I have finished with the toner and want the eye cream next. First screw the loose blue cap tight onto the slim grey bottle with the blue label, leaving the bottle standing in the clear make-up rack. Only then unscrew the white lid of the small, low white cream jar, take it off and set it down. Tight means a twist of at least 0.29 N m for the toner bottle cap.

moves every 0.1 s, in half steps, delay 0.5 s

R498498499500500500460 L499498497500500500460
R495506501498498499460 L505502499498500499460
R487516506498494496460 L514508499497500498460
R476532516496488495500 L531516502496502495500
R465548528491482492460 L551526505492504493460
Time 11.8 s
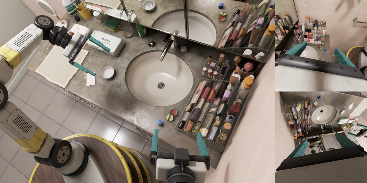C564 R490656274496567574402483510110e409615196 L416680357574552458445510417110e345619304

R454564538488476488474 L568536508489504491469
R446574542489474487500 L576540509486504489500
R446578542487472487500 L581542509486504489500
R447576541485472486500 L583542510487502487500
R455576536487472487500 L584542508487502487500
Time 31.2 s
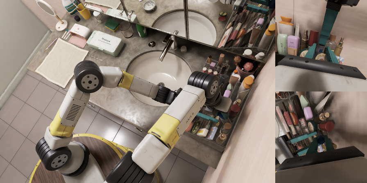C564 R533724303529595486582468452026e456648245 L532730303589503455455500411039e408666334

hold
L497498498500500500461
hold
L498498499
hold
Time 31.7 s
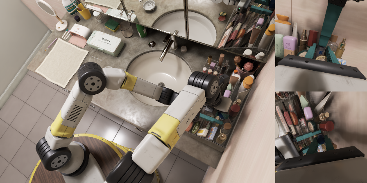C564 R533724303529595486582468452026e456648245 L536731301589504455455500411039e411668333

hold
hold
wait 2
R497504498515542495500
R497504498528586489500
R497504501532600486500
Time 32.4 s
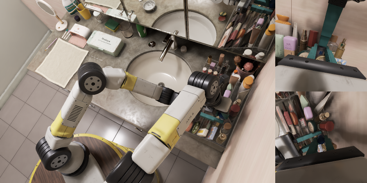C564 R533724302529595486582468452026e456648245 L536731301589504455455500411029e410667333

R497504501532602486500
R497504501533602487500
R497504501533602487500e499508513
R497504501532602486500e499508513
R497504501532602486500
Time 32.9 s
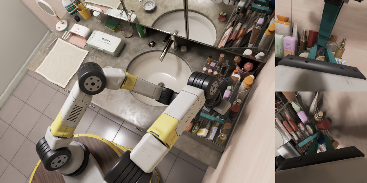C564 R533724302530595487561471426026e454647245 L536731301589503455455500410029e410667333

R497504501532602486500
R497504501532602486500
R497504501533602485500
R500504500532594486500
R500504500519558492500
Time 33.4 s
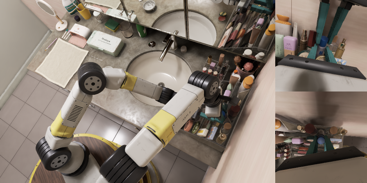C564 R533724302529595486478493403026e451647249 L536731301589503455455500410029e410667333

R499504502507520497500
R497504501503504499500
hold
R498498499500500500500
hold
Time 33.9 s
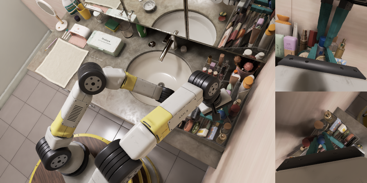C564 R533724302529595486407525473026e448646253 L536731301589503455455500410029e411667333

hold
hold
hold
hold
hold
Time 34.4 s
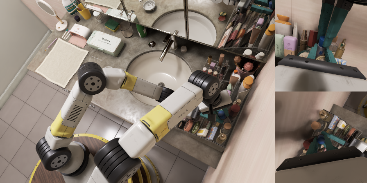C564 R533724302529595486405527482026e447646254 L536731301589503455455500410029e410667333

hold
R498498499500500500510
R498498499500500500506
hold
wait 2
R498500496495474504500
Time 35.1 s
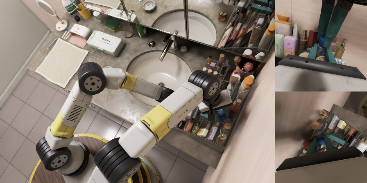C564 R533724302529595486405526482026e447646254 L536731301589503455455499410029e410667333

R498502499482434510500
R498502499474412512500
R498502499471406513500
R499500497471404513500
R497498498470404515500
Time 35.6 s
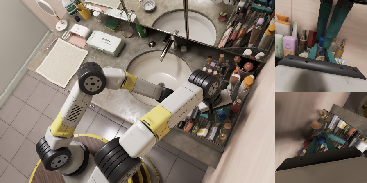C564 R533724303529595486405526482032e447646254 L536731301589504455455500411029e410667333

R497498498470404515500
R499500497471404513500
R499500497471404513500
R498498496470404515500
R497498498479430511500
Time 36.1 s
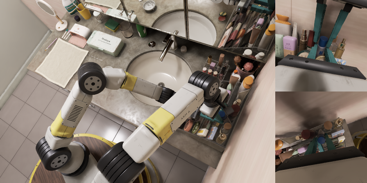C564 R533725303529595487446505416032e450646251 L536731301589504455455500411029e410667333

R498498499492470505500
hold
R497498498500500500468
hold
hold
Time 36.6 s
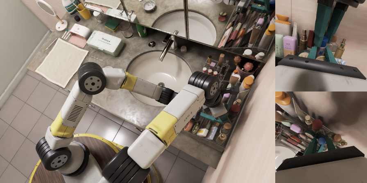C564 R533725303529595486535476410032e453647247 L536731301589504455455500411029e410667333

hold
hold
R497500501
hold
hold
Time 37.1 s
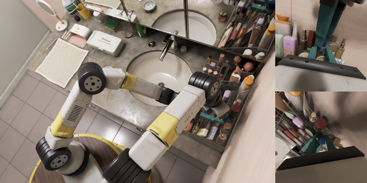C564 R533724303529595487548474416032e454647246 L536731301589504455455500411029e410667333

R497500501513542494500
R497500501526586488500e500506512
R497500501532602486500
R498500499532602486500
R497500501532602486500
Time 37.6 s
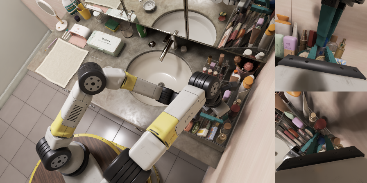C564 R533724302529595487547474416027e454647247 L536731301589503455455499411029e410667333

R497500501532602486500
R497502501532602486500
R497502501532604486500
R497502501532604486500
R497500501531596488500
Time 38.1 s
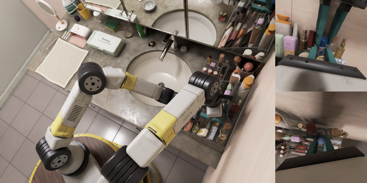C564 R533724302529595486478493403027e452647249 L536731301589504455455499411029e410667333

R497500501524568491500
R497500501515538495500
R498500503510526499500
R498500503510524499500
R499500502511524497500
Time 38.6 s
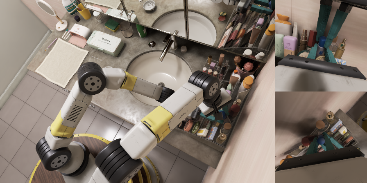C564 R533725302529595486409523466027e448646254 L536731301589504455455499411029e410667333

R497500501511524497500 L498498496501498498500
hold
hold
R498500503
hold
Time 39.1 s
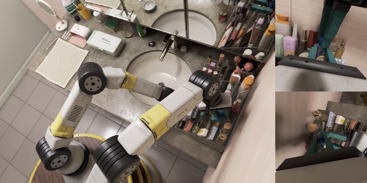C564 R533725302529595485405530505027e446647256 L536731301589504454454499411029e410667333

L498498499500500500500
hold
hold
hold
L498498496500498500510
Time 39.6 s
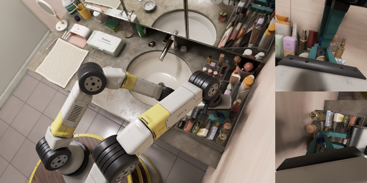C564 R533725302529595486407532517027e445646256 L536731301589504454454500411029e411668333

hold
hold
hold
hold
hold
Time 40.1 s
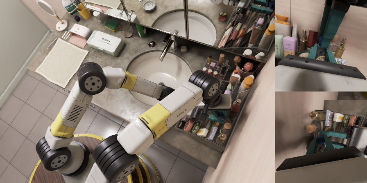C564 R533725302529595486407531518027e445647256 L536730301588504453453500412029e411668333

hold
L495498501
L488498504498498499500
R499500497502504501500 L477496512
R502500497504508505500 L465494519501498498513
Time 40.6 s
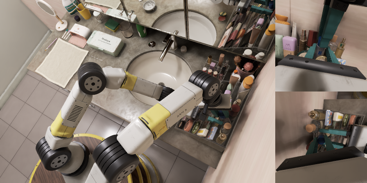C564 R533725303529595487407531519027e446646256 L536730301589504454454500411039e411667333

R503498495507512509500 L451494531501496498500
R505498496509516512500 L439494543500494500500
R507496497511518513500 L429494553500492500500
R508496495512518512500 L422494560500492500500
R508496495512516512500 L421492565501492498500
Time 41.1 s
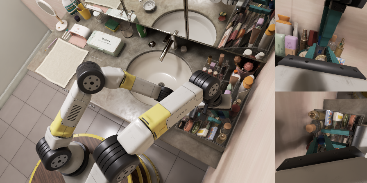C564 R533725303529595487407531520027e446647256 L533730302589503455455499411039e409666334

R505496496510514511500 L421492565499492497500
R503498495506510506500 L422496563499490497500
R501500498502506504510 L422502563501490498500
R499500497502502501508 L424514557500490500500
R499500497500500500516 L427528552498490499500
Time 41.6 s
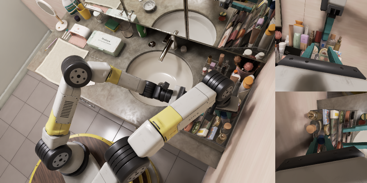C564 R535724303518598490408520534027e453653255 L518729313592503460460500408052e396659339

L430542551499490497500
R499500497500500500524 L432554548501488498500
R498498496 L431560545501488498500
R498498496501500498513 L432560543501488498500
L432562543500488500500
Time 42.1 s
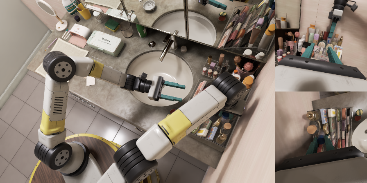C564 R536724302510599495411511544027e457657254 L494730333595503470470500405052e381654344

L432560543498488499500
L436556541499488497500
L443550536501490498500
L458536526500492500500
L475522515
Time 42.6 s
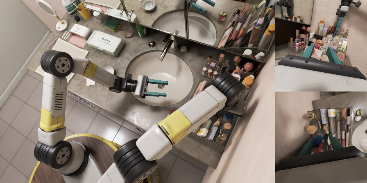C564 R536724302510599495411511544061e457656254 L477743345598501480480501402052e373663353

L487510506500498500500
hold
L499498497
hold
hold
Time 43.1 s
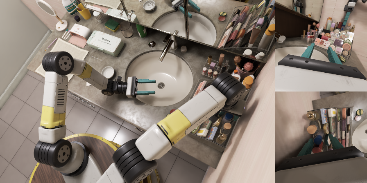C564 R536724302510599495411512544062e457656254 L459759357600500491491501400052e365675360

hold
hold
L500498496
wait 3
R498492496500500500485
R497486498
R492476502502498501500
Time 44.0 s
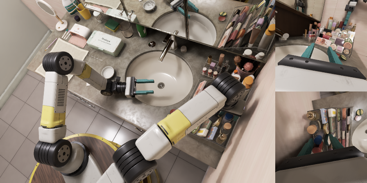C564 R536724302510599495411512544062e457656254 L457761358600500492492500400052e364677361

R487470511504496500500
R476470525508492498500
R464476541514486497500
R453482558521482496500
R446490570524478496500
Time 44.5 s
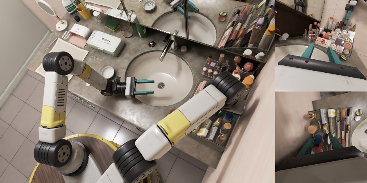C564 R536722302510599495411511544062e457656254 L457761358600500492492500400052e364677361

R446498575526478495500
R445504579529482494500
R452516581531486495500
R457528584533490496500
R459536587535494496500
